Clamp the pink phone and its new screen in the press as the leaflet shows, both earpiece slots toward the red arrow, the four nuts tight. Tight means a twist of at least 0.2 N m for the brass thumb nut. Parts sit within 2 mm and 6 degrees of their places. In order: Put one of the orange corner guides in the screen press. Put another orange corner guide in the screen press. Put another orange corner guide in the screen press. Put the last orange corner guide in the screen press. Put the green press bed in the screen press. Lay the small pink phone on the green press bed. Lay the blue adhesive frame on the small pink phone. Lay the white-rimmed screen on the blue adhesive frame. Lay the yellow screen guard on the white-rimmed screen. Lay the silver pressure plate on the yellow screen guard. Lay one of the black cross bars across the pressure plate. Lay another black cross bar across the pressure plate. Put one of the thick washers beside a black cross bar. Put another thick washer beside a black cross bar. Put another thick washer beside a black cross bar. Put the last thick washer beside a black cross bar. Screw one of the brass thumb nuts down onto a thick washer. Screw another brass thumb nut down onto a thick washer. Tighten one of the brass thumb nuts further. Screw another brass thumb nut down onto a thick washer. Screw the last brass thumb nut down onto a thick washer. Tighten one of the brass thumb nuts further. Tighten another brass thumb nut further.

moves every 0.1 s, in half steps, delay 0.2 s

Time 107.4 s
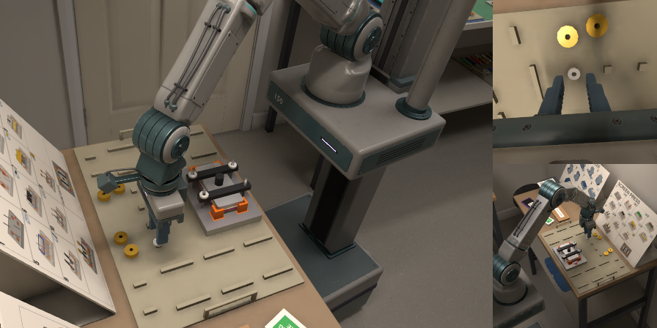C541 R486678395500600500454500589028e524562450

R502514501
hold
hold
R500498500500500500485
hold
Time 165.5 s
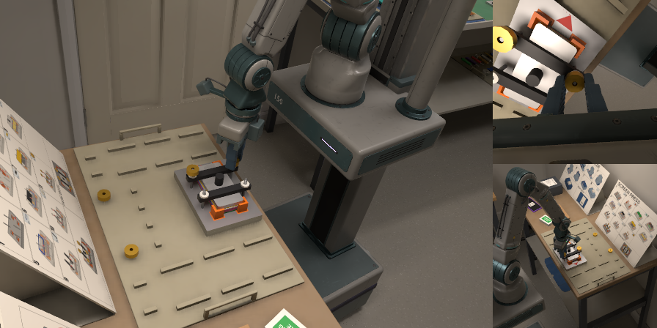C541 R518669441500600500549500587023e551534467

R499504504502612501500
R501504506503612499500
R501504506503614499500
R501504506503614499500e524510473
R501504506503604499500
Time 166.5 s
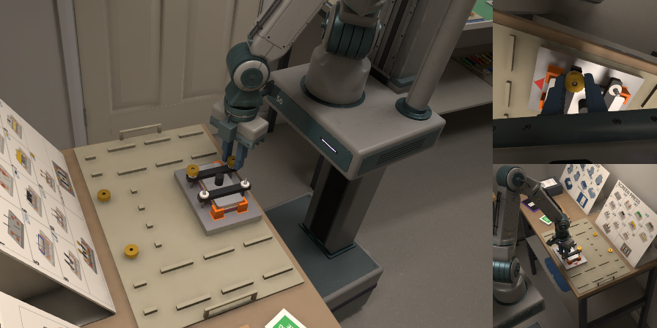C541 R518669441500600499577500436023e563537456

R504504505503488499510
R504506505503470499509
R501504503501440498500
R499500502500412500500
R498500499500400500500
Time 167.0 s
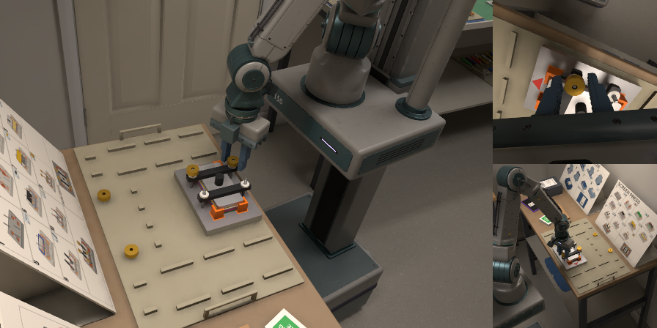C541 R518670442500600501585500448032e562537456

R500500500500398500500
R500500500498396499500
R500498500499396497500
R500498500501398498500
R500500500500398500500
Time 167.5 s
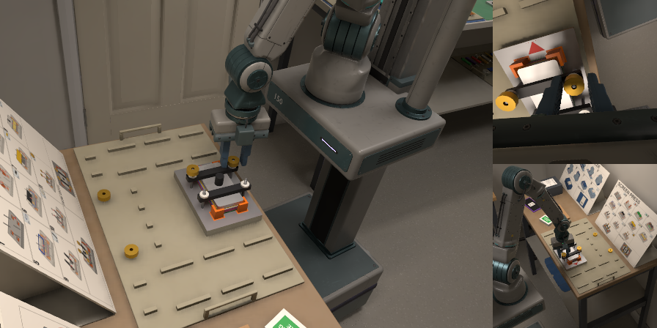C541 R518670442500600500592500538032e556535462

R500500500498398499500
R499500502498398499500
R500500500500398500500
R500500500501398498500
R500500500501398498500
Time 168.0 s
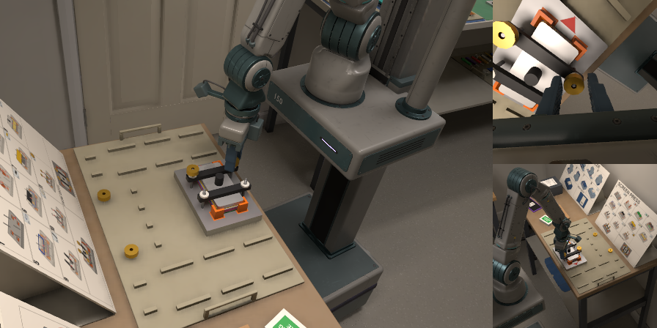C541 R518670442500600500522500598032e550534468

R500500500498398499500
R500500500498398499500
R500498500500398500500
R498500499500398500500
R500500500500398500500
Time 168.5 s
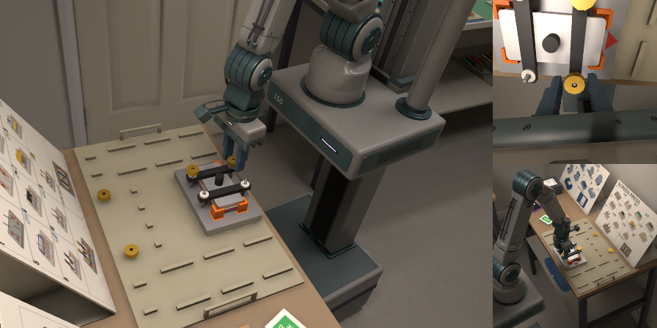C541 R518670442500600500432500574032e544534473

R499500502500398500500
R500500500500404500500
R500500500500440500500
R500500500500486500468
R500500500500536500500
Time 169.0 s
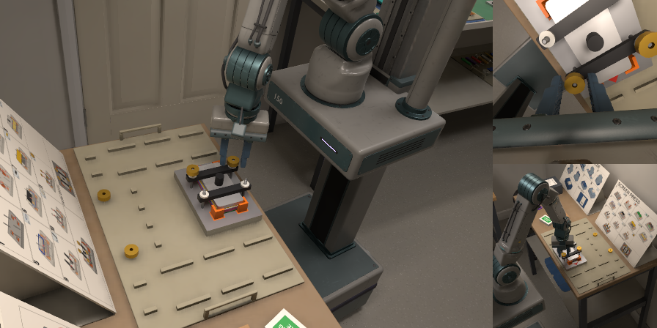C541 R518670442500600501400500492032e538534479

R500500500500574500500
R500500500500592500500
R500500500500596500500
R500500500500596500500
R500500500500596500500
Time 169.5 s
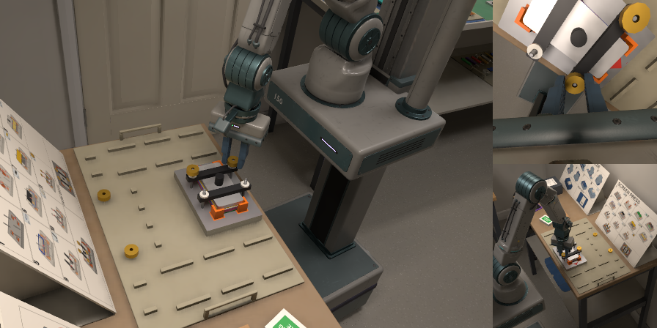C541 R518670442500600501409500541023e540534477

R499500502500596500500
R499500502500596500500
R499500502502594501500
R499500502502588501500
R499500502502556501500
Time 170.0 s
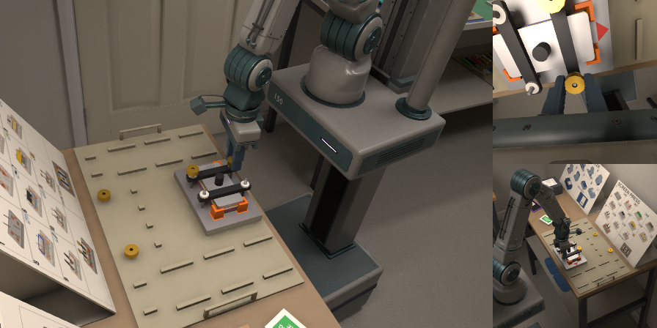C541 R518670442500600500475500597023e546534472

hold
R499500502500504500500
hold
hold
R499500502502538501500
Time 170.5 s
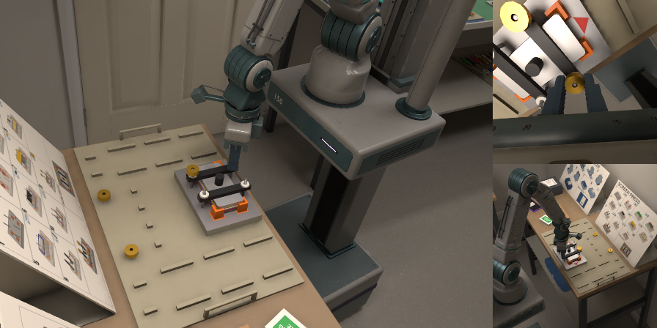C541 R518670442500600500509500600023e548534469

R499500502502576501500
R499500502502592501500
R501500503502594501500
R501500503502594501500
R501500503502588501500
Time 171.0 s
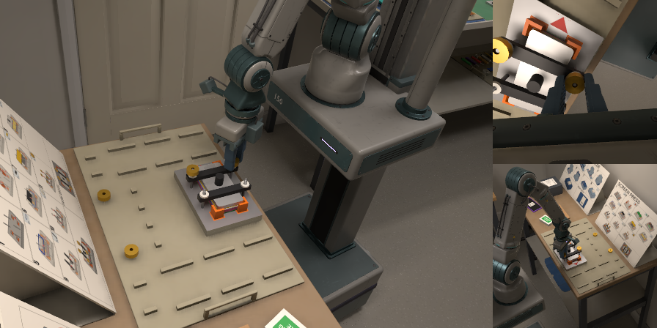C541 R518670441500600500558500581023e551534466

R499500504500556500500
R501500503501522498500
hold
hold
hold
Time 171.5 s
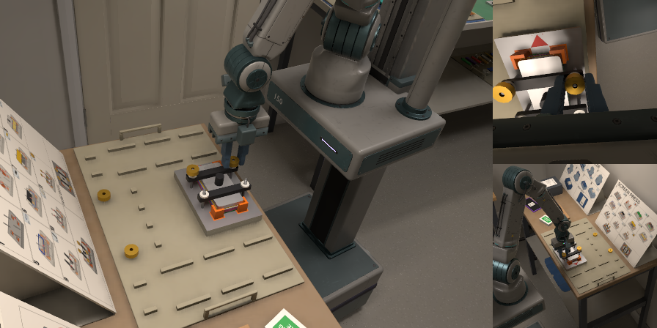C541 R518670442500600500591500542024e555535463

hold
R502500501500500500510
R502500501500500500508
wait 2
R500492500500498500500
R497476501500494500500
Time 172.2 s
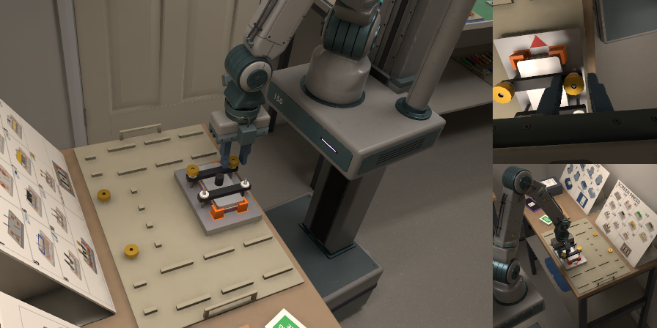C541 R518670442500600500591500542032e555535463

R496466499500474500500
R492468497500446500500
R489480495500422500500
R486492493500408500500
R484498492501402498503
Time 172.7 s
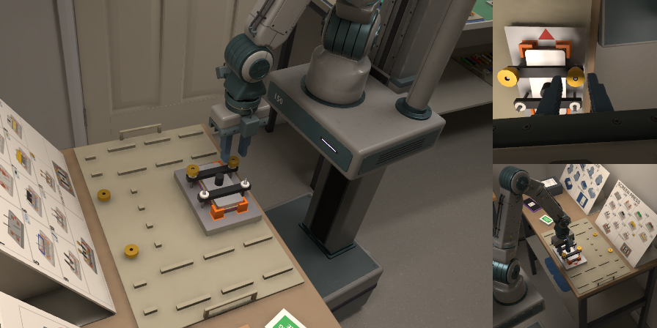C541 R518664442500600500580500560032e557532467

R486500493501402498500
R486500493498402499500
R486500493498402499500
R486500493500400500500
R486500493500400500500
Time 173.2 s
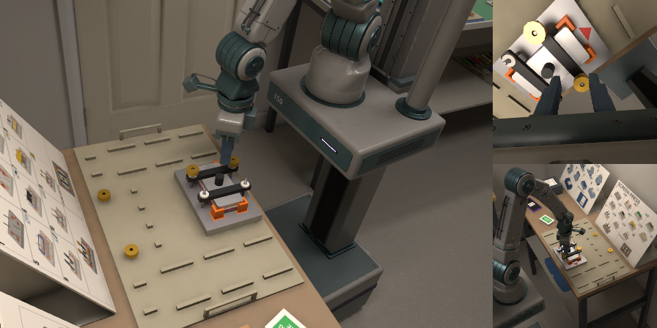C541 R514663439500600501503499600035e551532471

R486500493498402499500
R485502494499402497500
R486500493500402500500
R486500493500402500500
R487500494500400500500
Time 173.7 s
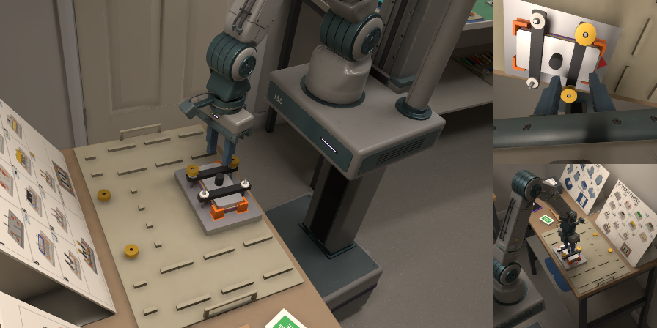C541 R510663437501600501422500562035e543533475

R486500493498400499500
R486500493498402499500
R486500493500402500500
R486500493500402500500
R486500493500402500500
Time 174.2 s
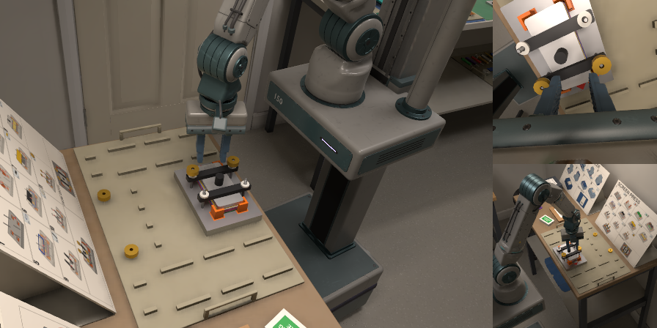C541 R506663435501600501403501475035e536535479

R485500494498402499500
R486500493498400499500
R486500493500400500500
R486502493500402500500
R485502494497404501500
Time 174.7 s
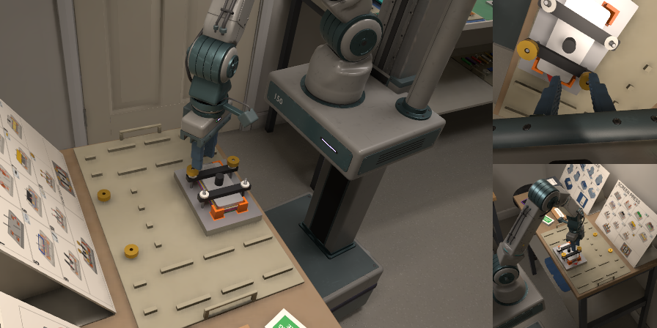C541 R502663433501600501462501407035e527539484

R485502494498406499500
R489504495500422500500
R492506494500444500500
R497506498500466500500
hold
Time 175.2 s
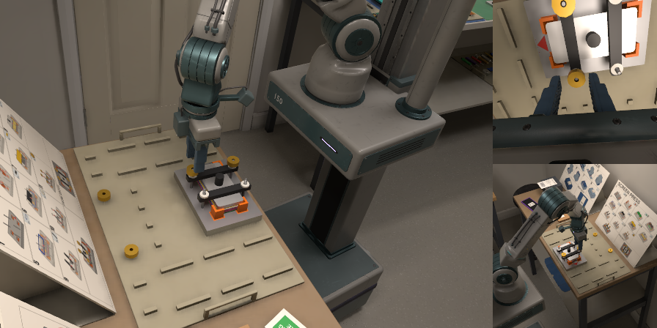C541 R499664432501600501546501411035e518543490

hold
R500500500
hold
R500510500
R498528499
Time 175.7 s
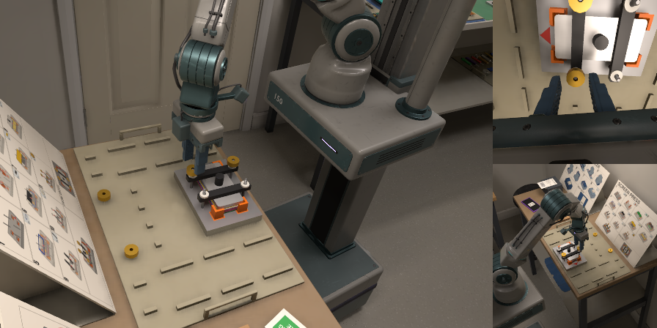C541 R498665431500600501559501419035e517545491

R498530499
R499516497
R501504498500524500465
R500500500500568500500
R500500500500600500500
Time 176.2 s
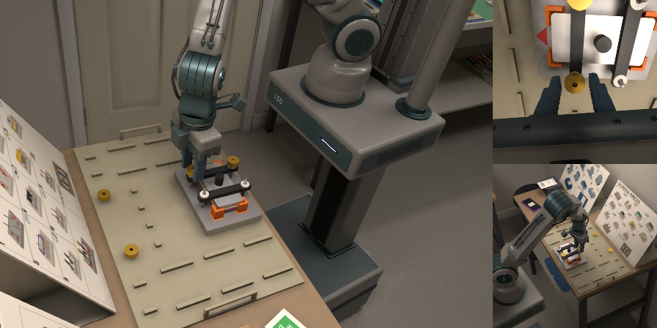C541 R498670431501600501557501418034e514547488

R502500501502610501500
R502500501502612501500
R502500501502612501500
R502500501502612501500
R503502499502612501500
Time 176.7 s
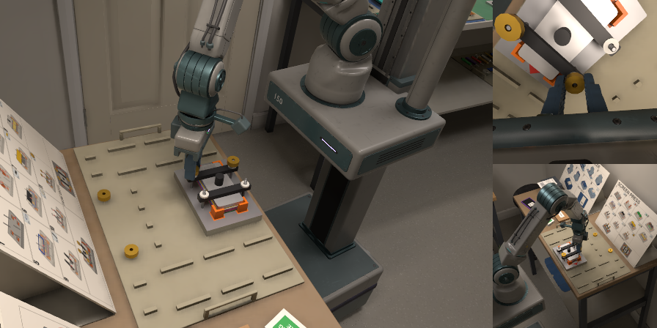C541 R498670431501600501467501405023e521544482

R503502499502612501500
R503502499502612501500
R503502499502612501500
R503502499500612500500
R503502499500612500500
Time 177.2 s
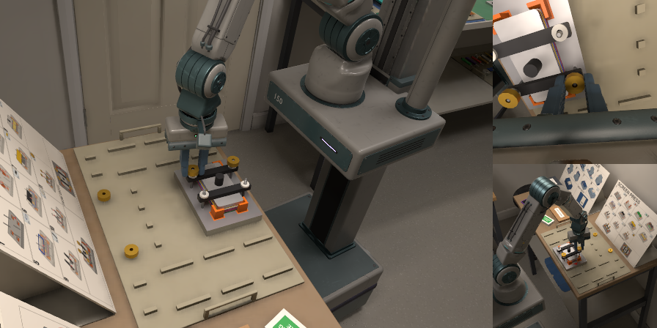C541 R498670431500600501402500481023e528541474

R503502499503612499500
R503502499503612499500
R503502499502612501500
R503502499502612501500
R502504501502612501500
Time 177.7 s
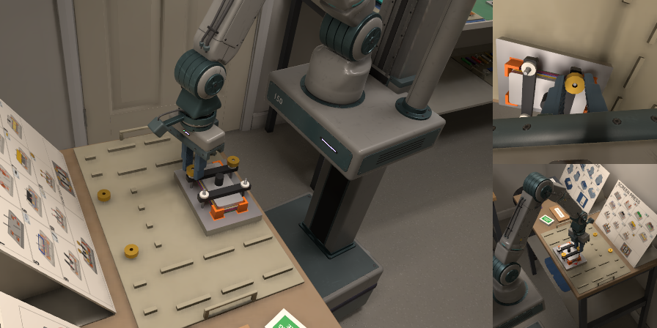C541 R498669431501600501434500575023e535541467

R502504501502612501500
R503504502503612499500
R503504502503612499500
R503504502503612499500
R503504502504612501500
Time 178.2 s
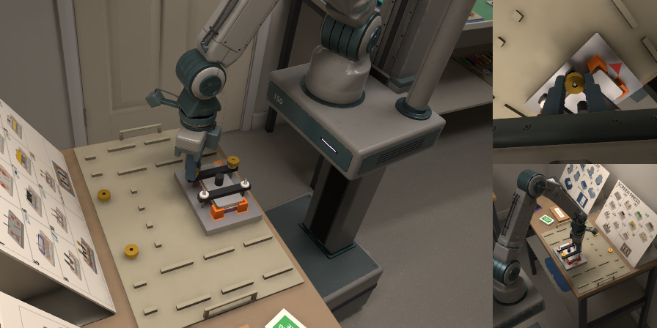C541 R498669431500600500532500595023e542542459

R503504502504612501500
R503504502503612499500
R505504503503612499500
R505504503503614499500
R505504503503614499500
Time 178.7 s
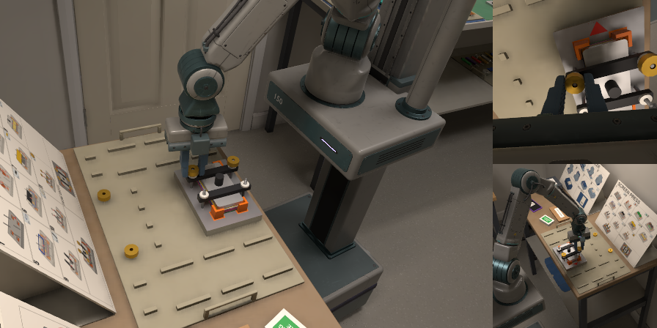C541 R498669431500600500598500520023e550544451

R505504503504612501500
R505504503504612501500
R506504502503588499500
R506504502503542499500
R506504502503510499500
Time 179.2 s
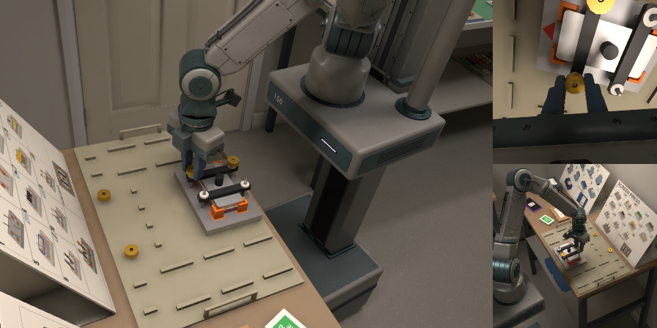C541 R497669431500600500567500426023e558549442

hold
hold
R505502503501488498510
R503502502501472498509
R499500502500440500500
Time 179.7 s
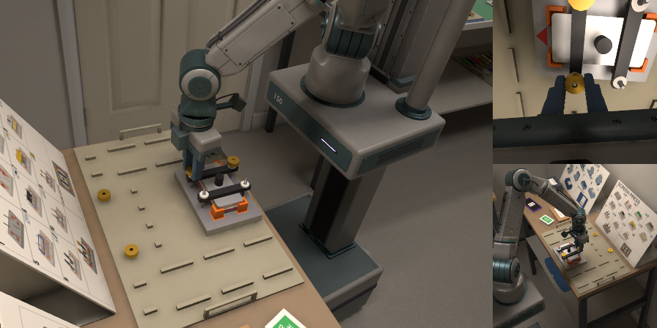C541 R497669431500600500559500419025e559550441

R497500501500412500500
R499500502499400497500
R500498500499398497500
R500500500498398499500
R500500500498398499500
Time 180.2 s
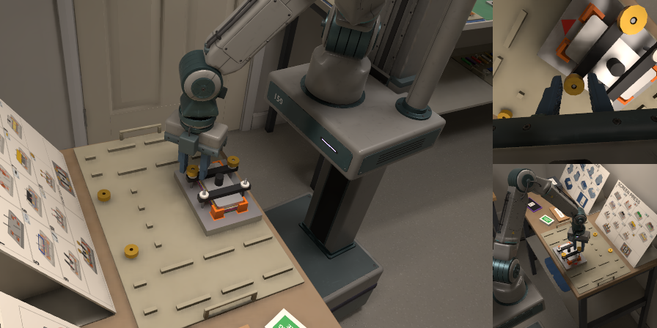C541 R498669431501600501597500476032e554547446

R499500502498398499500
R498498499498398499500
R500498500499398497500
R500500500499398497500
R500500500498398499500
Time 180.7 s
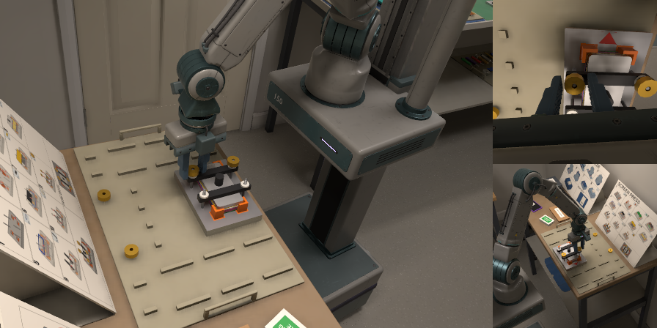C541 R498669431500600501576499566032e547543454

R500498500498398499500
R500498500498398499500
R498500499498398499500
R499500502498398499500
R499500502500404500500
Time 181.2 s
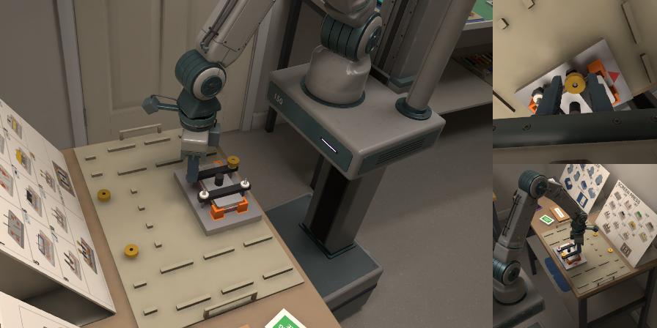C541 R498669431500600501490499599032e541541461

R500500500500440500500
R501500498500486500468
R500500500500532500500
R502500501500568500500
R502500501500584500500
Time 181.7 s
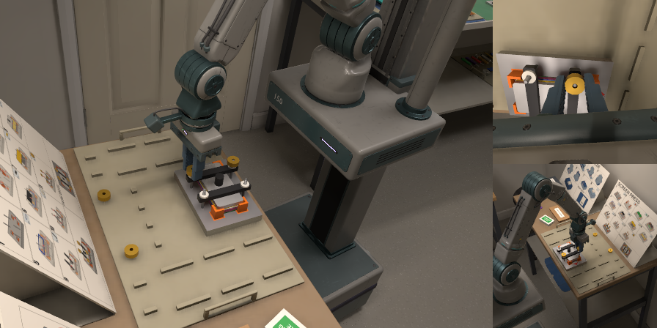C541 R498669431500600501442499582023e536541465

R502500501502586501500
R502500501502586501500
R502500501502586501500
R502500501502586501500
R502500501502580501500
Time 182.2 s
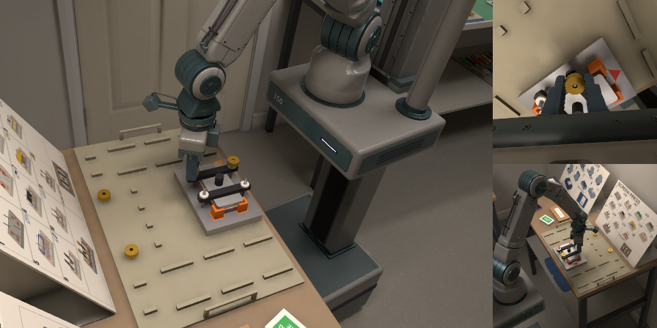C541 R498669431500600501515499599023e541541461

R502500501503550499500
hold
hold
hold
R502500501500532500500
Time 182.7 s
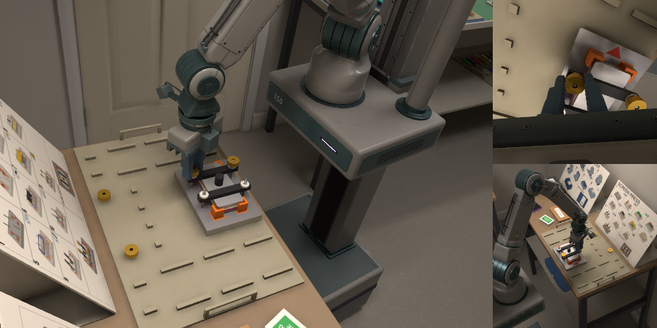C541 R498669431500600501557499582023e545542457

R502500501502564501500
R502500501502576501500
R502500501502576501500
R503500499502578501500
R503502499502572501500
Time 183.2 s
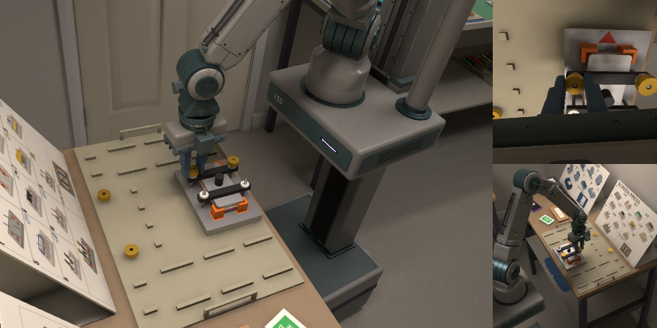C541 R498669431500600501587499550023e547543454

R502500501502546501500
R501500503501520498500
hold
hold
R502500501500502500510
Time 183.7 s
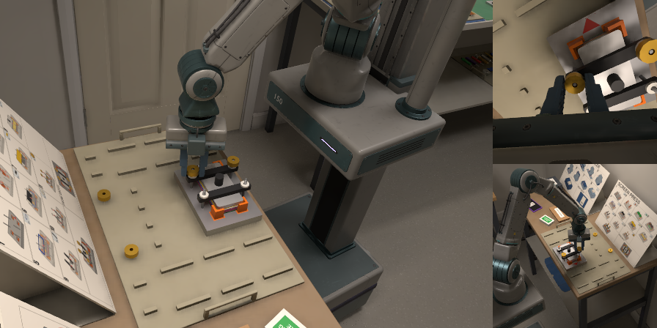C541 R498669431500600501599499511025e551545450

R502500501500500500508
R499496502500500500500
R497482501
R497466498500494500500
R493464485500474500500
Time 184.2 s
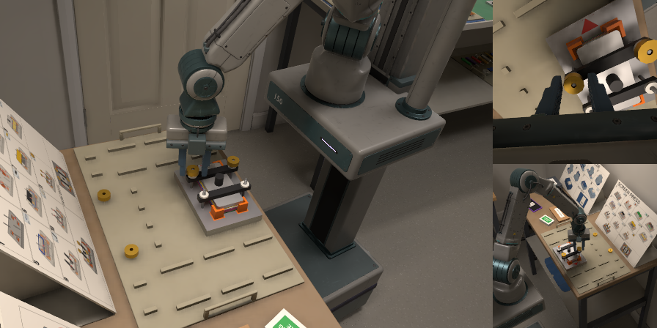C541 R498669431501600501599499510033e551545450

R486472474500452500500
R482490463499434497500
R477504460498424499503
R476514457498420499500
R477514455498418499500
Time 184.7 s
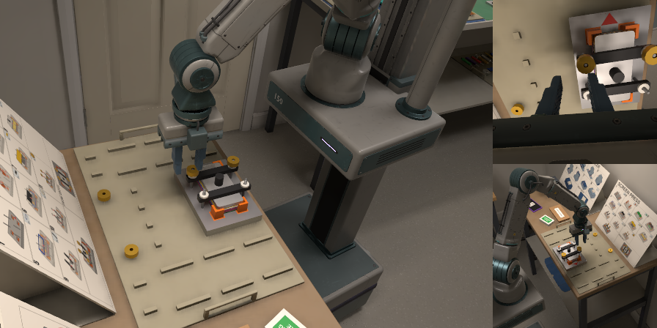C541 R495663425501600501588499548033e551543452

R477516455498418499500
R476516457498420499500
R476516457498420499500
R478514458500420500500
R478514458500420500500
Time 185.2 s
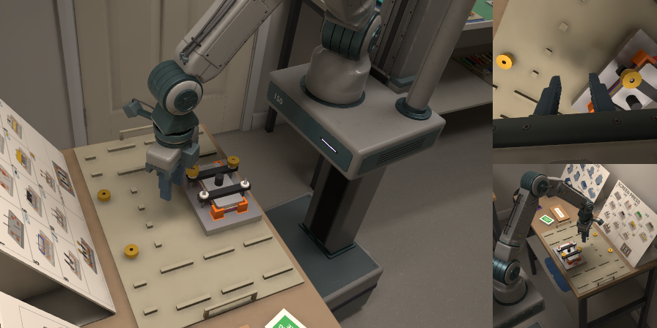C541 R488667413501600501531499595036e541549450

R476516457498420499500
R476516457498418499500
R476514457498418499500
R476514457498420499500
R476516457498420499500
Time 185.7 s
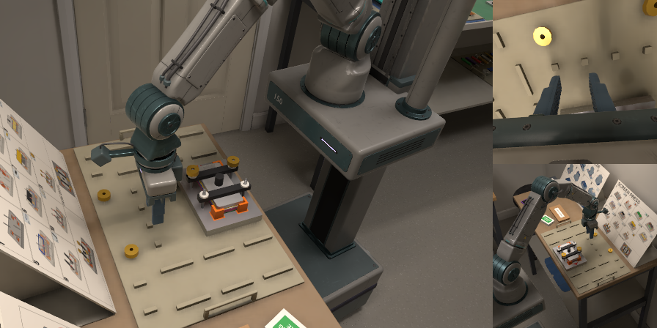C541 R482671401501600502456499590036e531557448

R477516460497422501500
R480516462497428501500
R484514470500444500500
R489512480500462500500
R494506491500482500500
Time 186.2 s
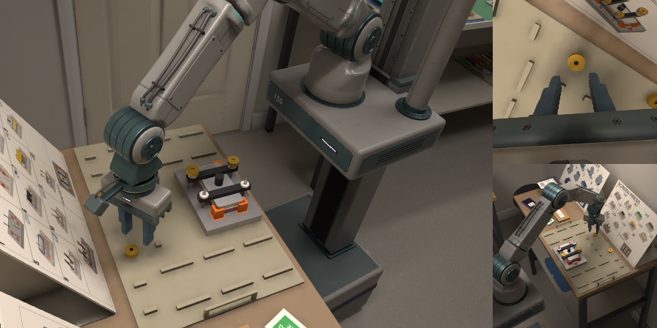C541 R476675390501600501408500540036e522567447

R498502499
hold
hold
R498514499
R497530498497502501500
R497536498
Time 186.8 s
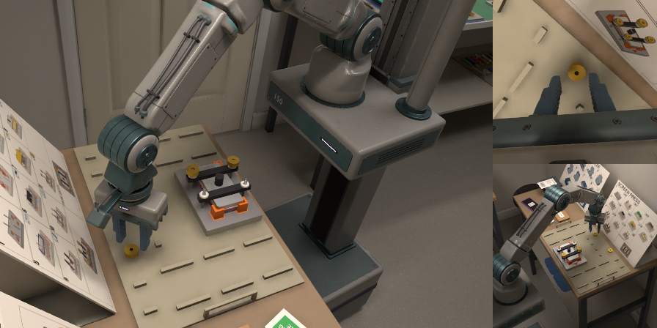C541 R475676388500600502404500528036e520571446

R498532499500502500500
R500518500
hold
hold
R500500500500500500484
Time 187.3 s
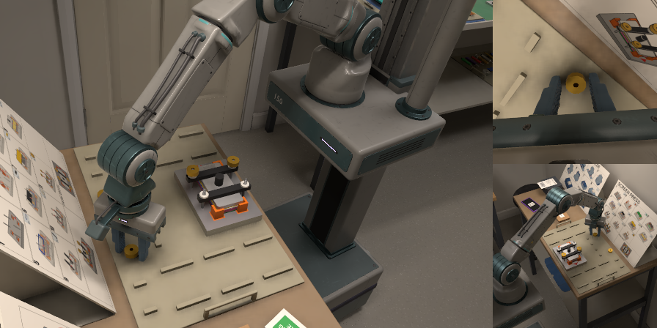C541 R475684388500600501404500530036e518575444

hold
hold
hold
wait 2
R502484504500494500500
R505466506500486500500
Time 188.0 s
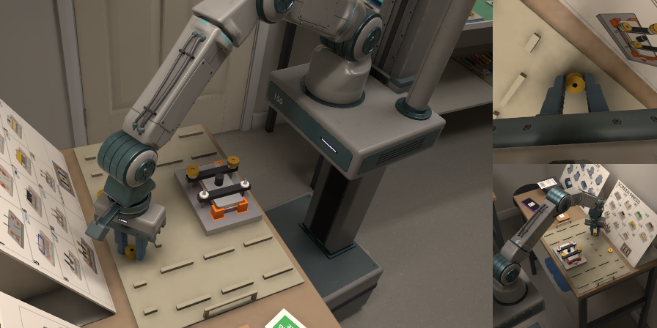C541 R475684388500600501404500530025e518575444

R513458513500466500500
R521460522500444500500
R525468527500430500500
R530474528500422500500
R531480529500420500500
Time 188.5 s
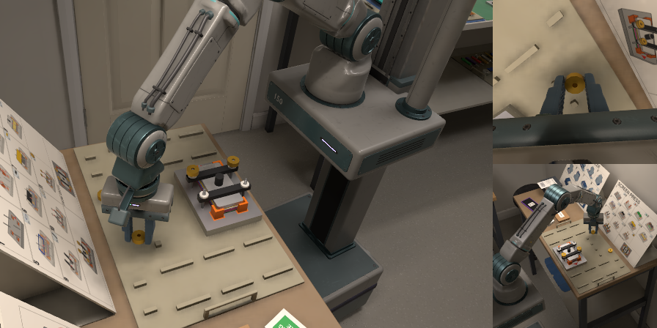C541 R478675391500600501400500498025e519568449

R530482530501420498500
R530482530501420498500
R530482530500420500500
R532482531498420499500
R530480530500420500500
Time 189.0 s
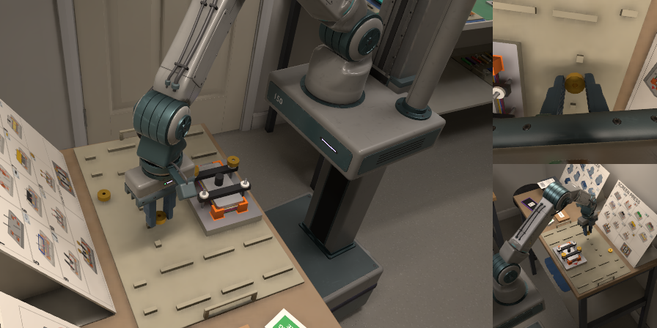C541 R487670399500600501428501430025e519559459

R530480530500420500500
R531482529501420498500
R530482530501420498500
R530482530500420500500
R530482530500420500500
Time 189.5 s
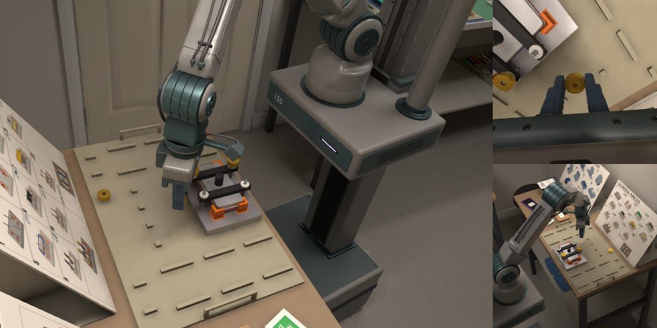C541 R495666408500600501495501400025e518552470

R530484530500422500500
R529490529501424498500e503484531
R528496526501428498500e500490524
R521510519500448500500e494500515
R512520511500470500500
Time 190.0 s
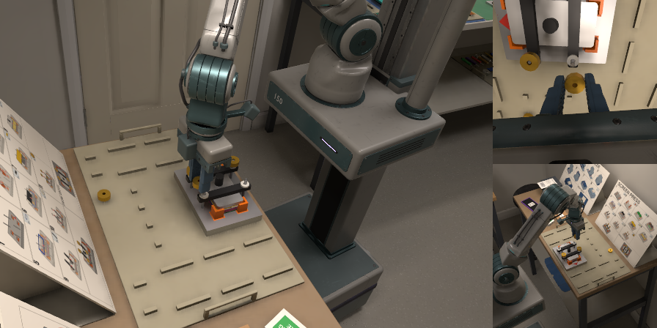C541 R503662416500600501563501423025e518547480

R505518503500486500500
hold
hold
hold
R499502502
R499504502
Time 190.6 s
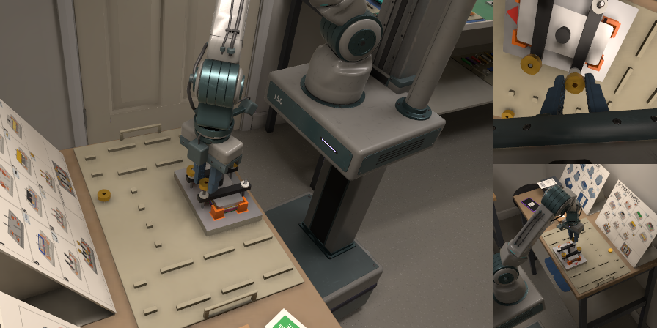C541 R505665418499600501578501437025e517547481

R499508502
R499512502
R500512500
R500510500500500500490
R500508500
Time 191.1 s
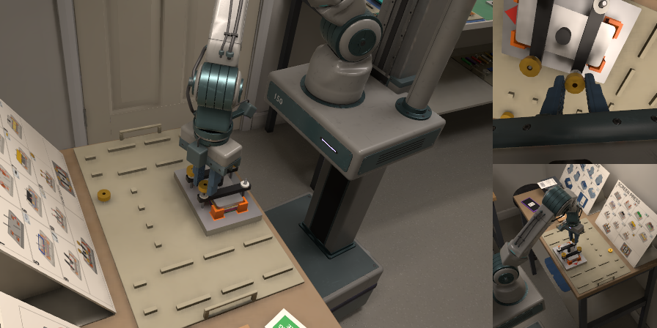C541 R505667418499600501578501437025e516548481

R499508502
hold
R499504502
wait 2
R499504502500546500500
R499504502500592500500
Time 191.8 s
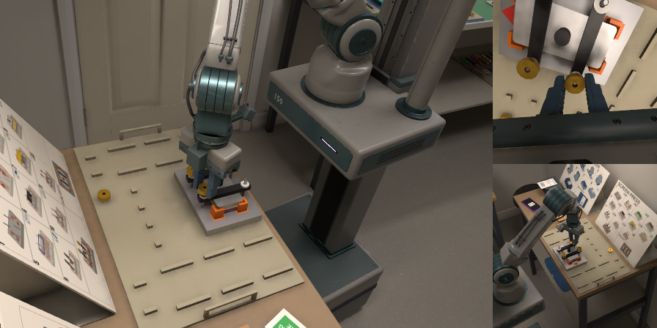C541 R505669418499600501578501437025e516549480

R501504503500610500500
R501504503500614500500
R501506503500614500500
R501506503500614500500
R501506503501614498500
